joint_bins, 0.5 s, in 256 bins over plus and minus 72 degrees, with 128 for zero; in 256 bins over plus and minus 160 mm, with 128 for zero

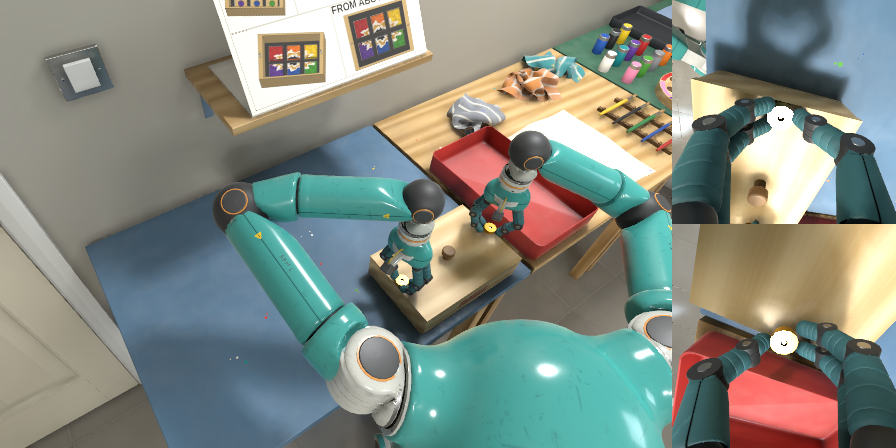R joints 105 52 -43 113 93 -115 24, 459 -103 81, 3 -1 -100, 51 86 1, 24, tips 0 -21 145, 12 20 146, -12 20 147. L joints 123 69 -62 138 -68 94 141, 333 124 85, -1 0 -100, 75 66 0, 17, tips 0 16 145, 12 -17 147, -12 -19 146. Torso joints 313. Base. Camera -139 320 862, 62 -8 -78, -8 -100 3

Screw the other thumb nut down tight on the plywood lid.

127 128 130 129 128 128 68 47 128 128 128 128 128 128 128 128 128 128 128 128 128 128 128 128 4 128 128 128 128 128 128 128 128 128 128 128 128 128
